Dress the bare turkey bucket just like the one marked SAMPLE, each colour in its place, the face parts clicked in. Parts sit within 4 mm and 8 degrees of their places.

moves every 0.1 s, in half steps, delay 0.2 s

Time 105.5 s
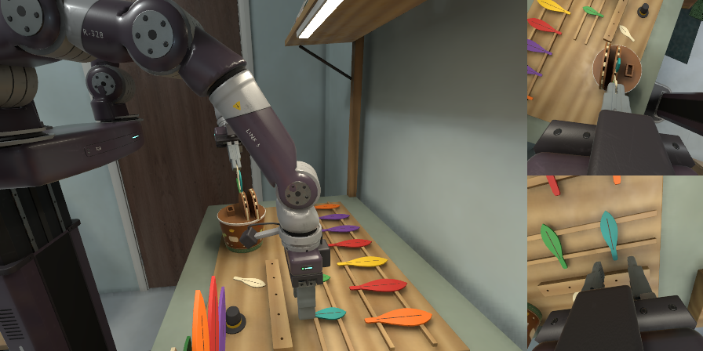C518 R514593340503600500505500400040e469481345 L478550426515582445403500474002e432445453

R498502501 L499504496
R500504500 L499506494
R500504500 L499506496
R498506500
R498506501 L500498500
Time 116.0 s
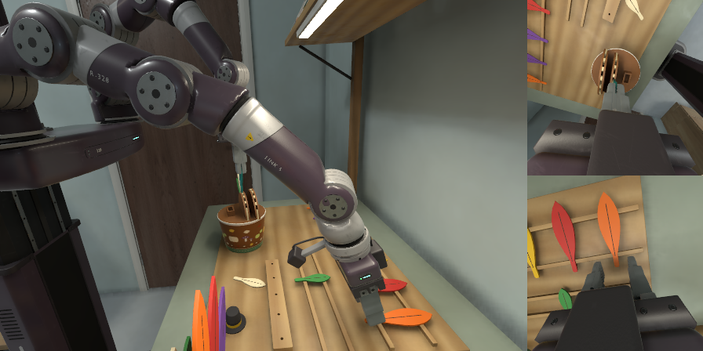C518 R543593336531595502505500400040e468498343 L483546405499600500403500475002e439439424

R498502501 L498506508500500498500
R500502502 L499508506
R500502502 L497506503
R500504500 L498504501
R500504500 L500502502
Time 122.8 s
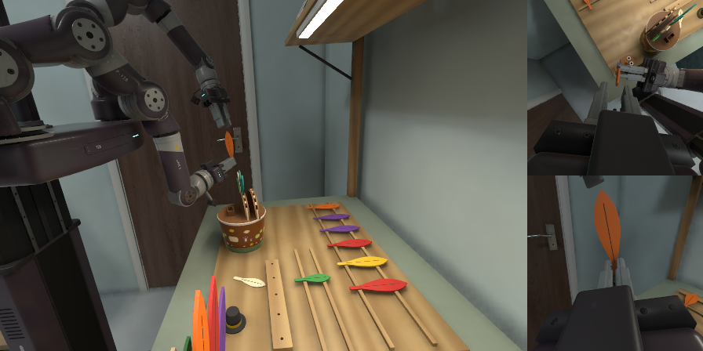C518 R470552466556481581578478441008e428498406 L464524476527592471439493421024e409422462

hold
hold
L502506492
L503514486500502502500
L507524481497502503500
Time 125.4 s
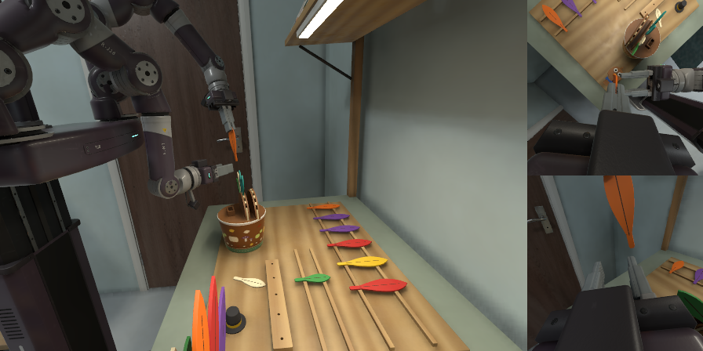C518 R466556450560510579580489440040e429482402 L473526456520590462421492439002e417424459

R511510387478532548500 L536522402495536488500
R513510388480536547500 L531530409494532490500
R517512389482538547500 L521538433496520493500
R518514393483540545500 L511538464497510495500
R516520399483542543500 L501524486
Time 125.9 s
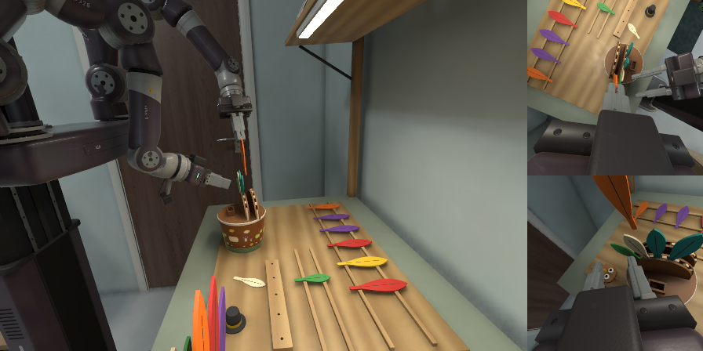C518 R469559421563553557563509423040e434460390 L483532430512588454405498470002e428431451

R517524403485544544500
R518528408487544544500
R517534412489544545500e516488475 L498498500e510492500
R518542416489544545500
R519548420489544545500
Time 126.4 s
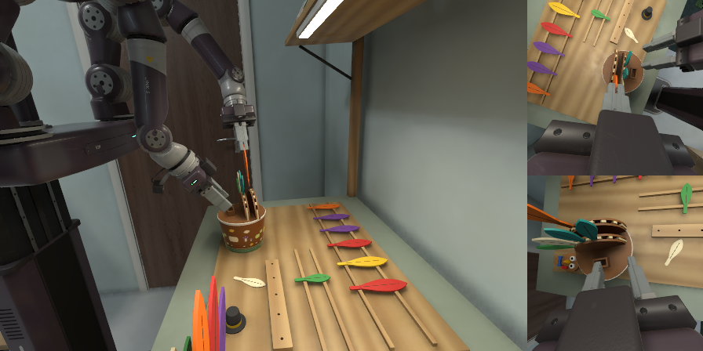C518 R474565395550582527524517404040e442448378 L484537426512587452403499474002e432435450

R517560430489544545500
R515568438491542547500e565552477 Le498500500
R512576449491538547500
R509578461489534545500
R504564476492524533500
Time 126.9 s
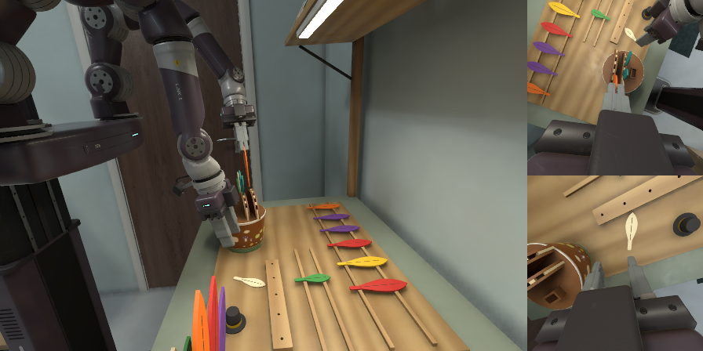C518 R479580376518598505480509402040e454456369 L484537425512587452403499474002e433434450

R498544489495512519500
R497522497498504508500
hold
hold
hold
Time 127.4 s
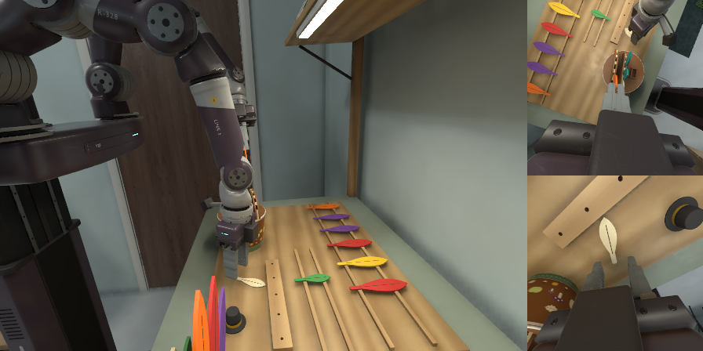C518 R480595370491600499462495408040e463472367 L484537425512587452403499474002e433434450

hold
hold
R500500498 L499498498
R500500498 L499498496
hold
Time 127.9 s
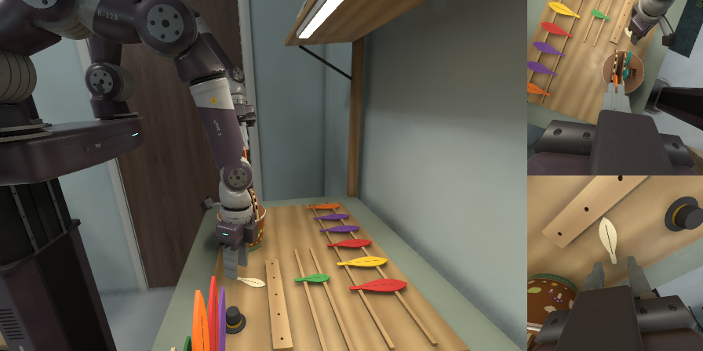C518 R480595370492600498462495408040e463472367 L484537425512587452403499474002e433434450

hold
hold
L497500503500500500509
R498498501 L497502505
R498500501 L497502505500500498500
R498502501
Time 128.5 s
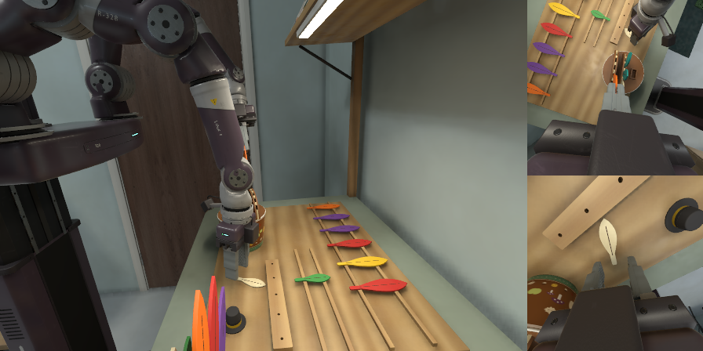C518 R480596370492600498462495408040e463472367 L484537425512587452403499474002e433434450

R498504501 L496502499
R498504501 L499506498
R498504500 L499506498
R500506500 L500502498
R500506500
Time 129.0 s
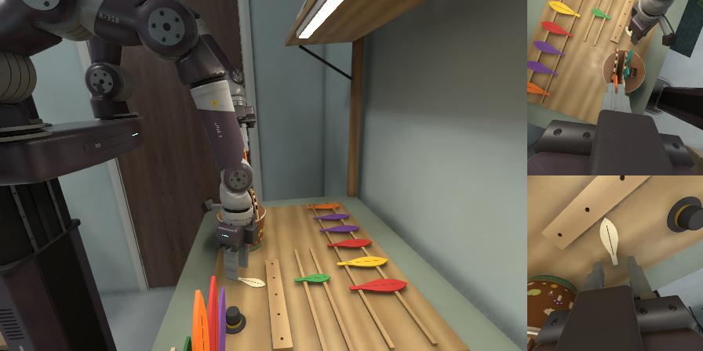C518 R480597370492600498462495408040e463473367 L484539426513587452403500474003e433435450

R498504501 L500498500
R498504500 L500500500
R498504500 L499504498
R498504500 L499508496
R498506500 L497508495
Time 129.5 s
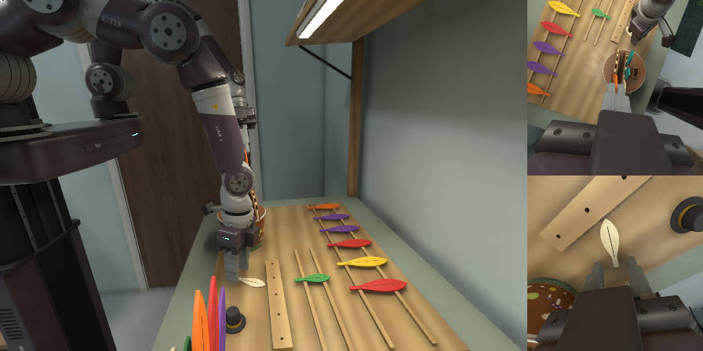C518 R480598370492600498462495408040e464475367 L485539426512587452403500474003e434435450

R498506500 L497508497
R496504499 L497508497
R498502500 L497508495
R498502500 L499508496
L499506498
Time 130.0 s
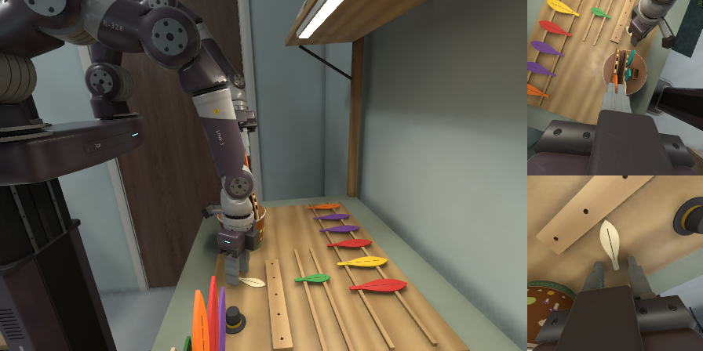C518 R480600370492600498462495408040e464476367 L485542425513587452403500474003e435437450

L499504498
hold
hold
hold
R498500500500500500490
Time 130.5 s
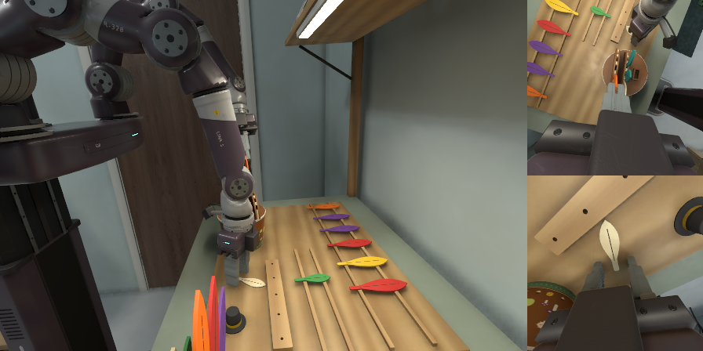C518 R480601370492600498462495408040e464477367 L485544424513587452403500474003e436438449

hold
R498502500
R498502500
R498502500
R498498500
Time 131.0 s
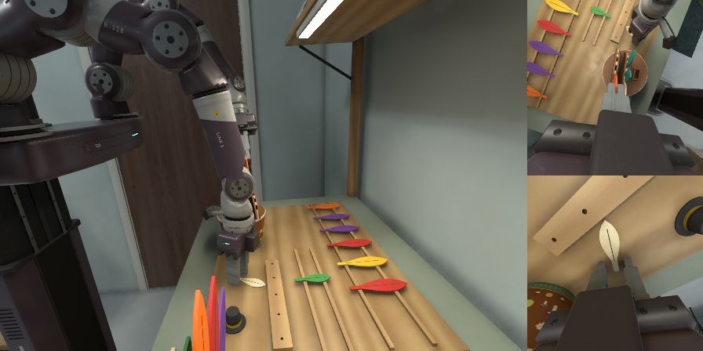C518 R480601370492600499462495408030e464477367 L485544424513587452403500474003e436438449

hold
hold
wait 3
R498498500500500500470 L498498500500500500510
L498498500500500500507
hold
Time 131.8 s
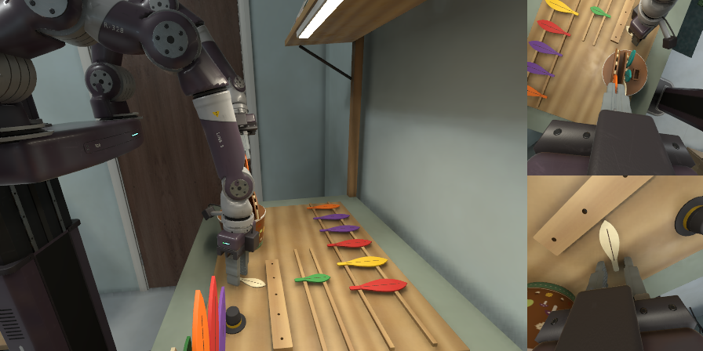C518 R480601370492600498462495408029e464477367 L485544424513587452403500474003e435438449

hold
R498490500 L497490505
R498470500500500498500 L492470515
R499454504500496490500 L492452515502498500515
R500448508504490476500 L498442500503494503500
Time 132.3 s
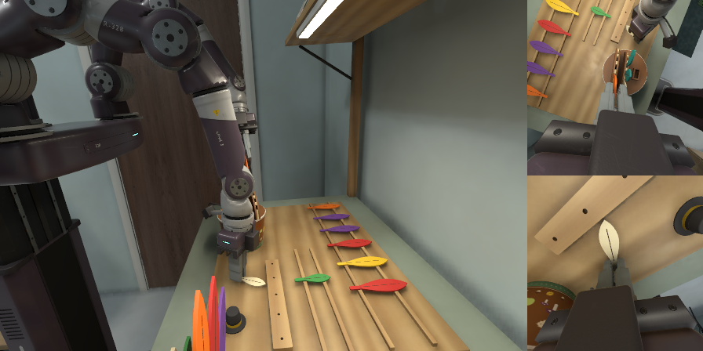C518 R480600370492600499462495408008e464477367 L485542425512587452403500474009e435438449

R503446513506486466500e459448500 L504438484503490503500
R506450516507484465500 L507444471505490503500
R508454518506484468500 L509458461505492503500
R507456520505486470500 L513466454
R505458522505486472500 L515468454501496502500
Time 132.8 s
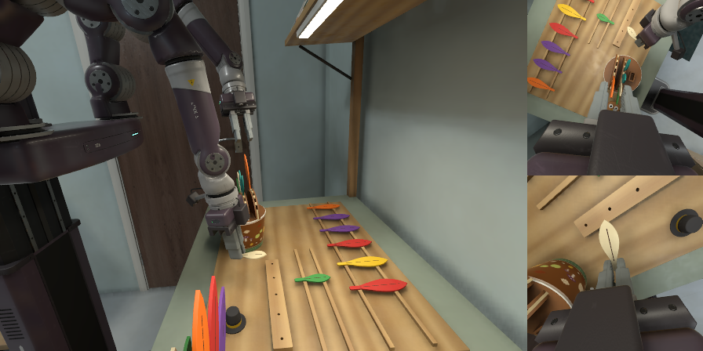C518 R482586374516599504473509404008e455463367 L486528422514589457405499468024e429428447

R503466523506488477500 L511474462501496502500
R504474517505490481500 L507482471502498500500
R503476511502492484500 L506484477502498499500
R504476509502494484500 L506484477502498500500
R502478511502494484500 L506484477500496500500
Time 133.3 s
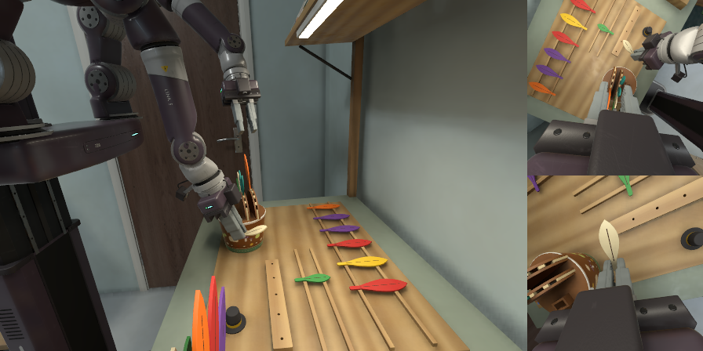C518 R484577379537592511486517402008e446457368 L489522412514590460407498464024e428425442

R503478511502492484500 L506484477500496500500
R503476511504492484500 L506484477502498500500
R509460523504488474500 L505484470502496500500
R514436534507480456500 L508480467502490500500
R516422543507478446500 L506482475502492500500
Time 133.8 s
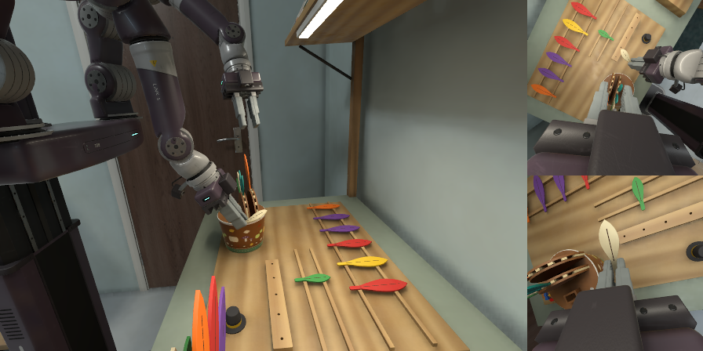C518 R485570382550585516496520402008e442454368 L491518406514591462408498461024e428424439

R518418546508478442500e436508493 L501492488e501498494
R520420546508478440500e459516498 L499498498
R518422545510480441500e501522513
R517428541510482441500e529528526 Le500500502
R516438537508486440500e529544526 Le498504501
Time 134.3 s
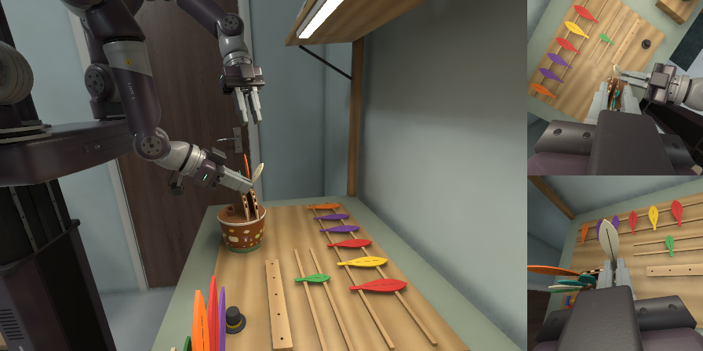C518 R490550393580551533526521406008e431452369 L492515401516592464410499457024e429423436

R512452528508490449500e527550523
R504470517506494458500
R498486508504496474500
hold
R498500500500500498500
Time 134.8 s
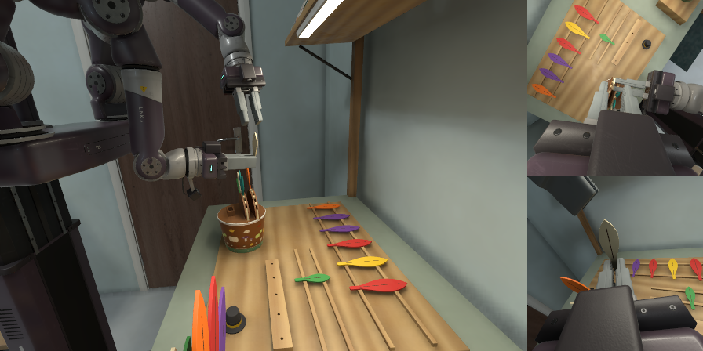C518 R493538401590511543542511410008e437462374 L493516402516592463410499457024e428423436

hold
hold
L498506500
R498498500 L499516496
L500528492500498500500
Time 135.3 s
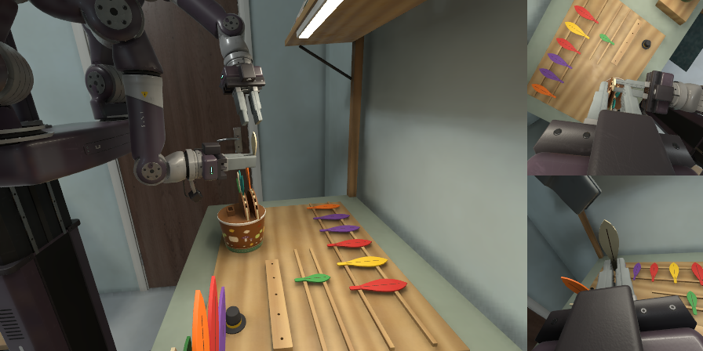C518 R493537401590509543542511410008e438464375 L493516402516592463410499457024e428423436

L500538490
L498538489
L500530492
L499516494
L499506498499500498476
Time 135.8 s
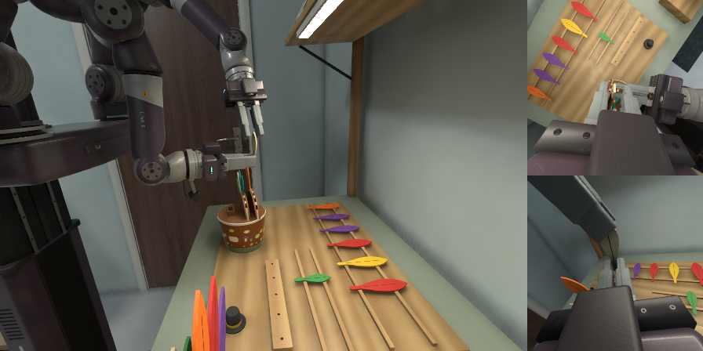C518 R493537401590509543542511410008e438464374 L493524399516592464410498457024e432427435

hold
L498498501500500500500
hold
R498498500500500500516
L496498499
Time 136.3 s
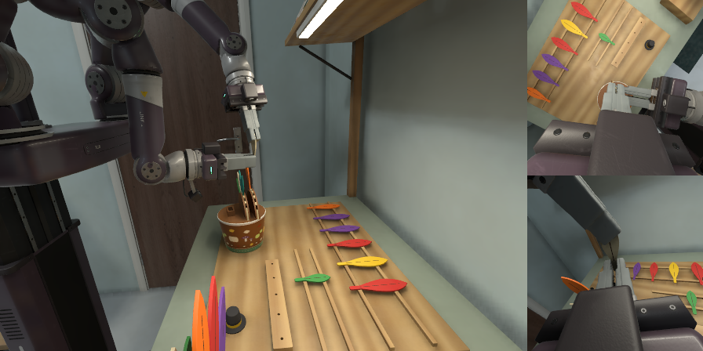C518 R493537401590509543542511410008e438464375 L494526399516592463410499457002e433428434

R498498500
R485498492500500502500 L495494495504502501500
R469500482497500505516 L492490492510504502500
R461524464488504522500 L487520485519508507500
R466556446480510540500 L484566473529512509500
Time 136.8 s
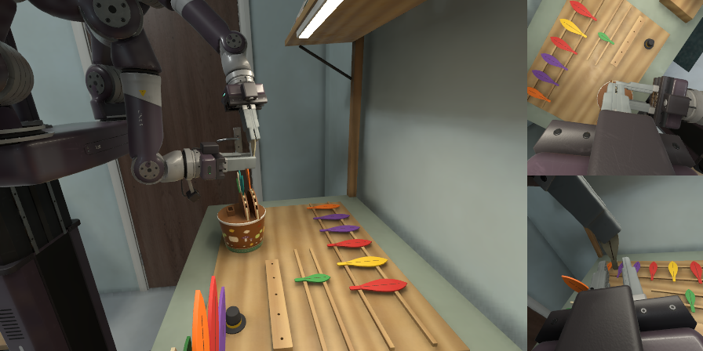C518 R491537399590510543542511410038e437463374 L493525398515592465409499458002e433428434

R482578432475514554500 L478594470538518513500
R500586424476518558500 L472596471546522515500
R517586424477522560500 L472580487536518511500
R530578427479522561500 L478558507519510505500
R540572436481520561500 L484532515508504502500
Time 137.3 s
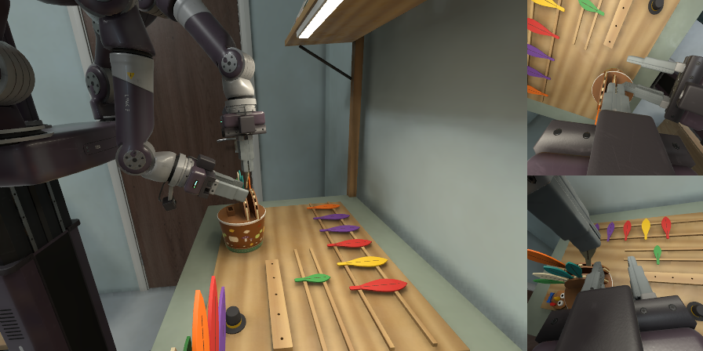C518 R487555383580553527527508404040e439456369 L488545392501600495404499472002e441438420

R551568442483518562500 L491512510
R559566451485516560500
R566566458488512559500
R565568471490508557500e585564490 Le504502501
R560570482493504556500e581588495 Le502498500
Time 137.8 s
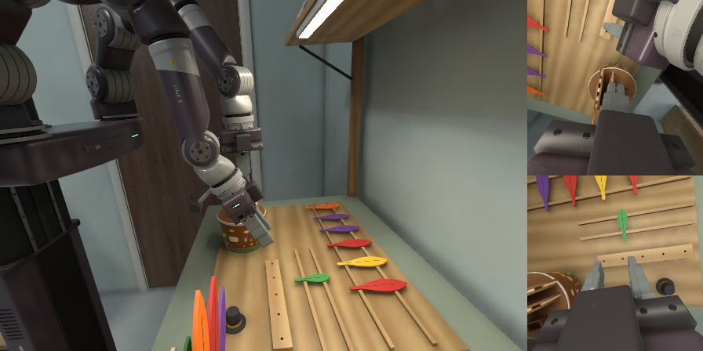C518 R501575367543590506508503400040e452456361 L486551394499600501403500474002e443444416

R542564488493502546500
R519552496495500530500
R504530499497500512500
hold
R498498501500500500500
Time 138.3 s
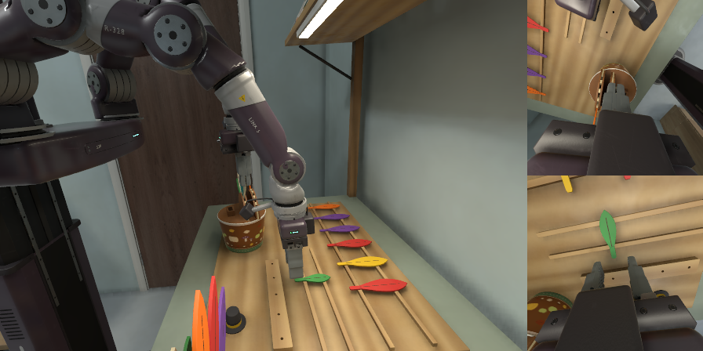C518 R513593363504600500505500400040e468477360 L486551394499600501403499474002e443443416

hold
hold
hold
R498498501
hold
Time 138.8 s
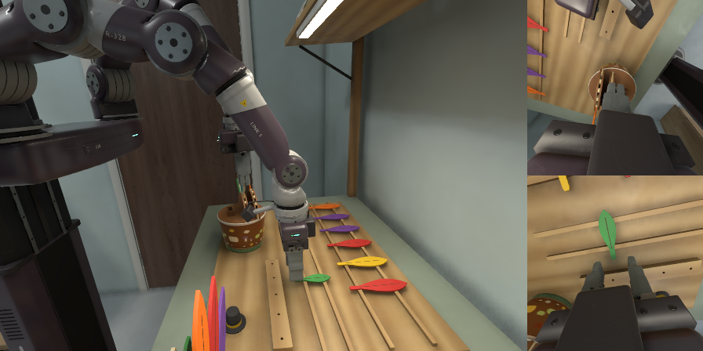C518 R513593363503600500505500400040e468480360 L486551394499600501403499474002e443443416

R495498503 L495498503
hold
hold
hold
L499498504500500500509
R498500501 L501500506500500498500
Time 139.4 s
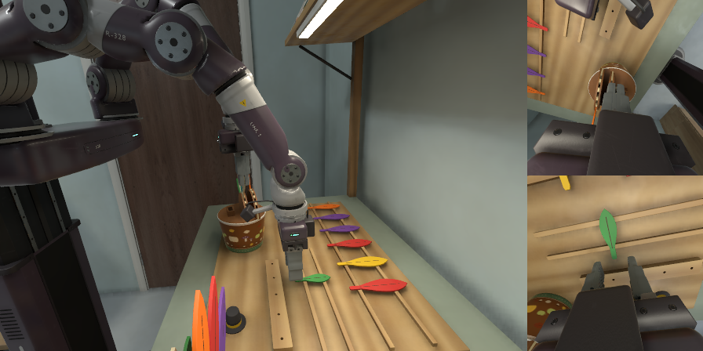C518 R513593364504600500505500400040e468480360 L486551394499600501403499474002e443443416

R500502502 L502502507
R500502502 L501504506
R500504502 L499504506
R500504502 L497504505
R500506502500502498500 L497504505
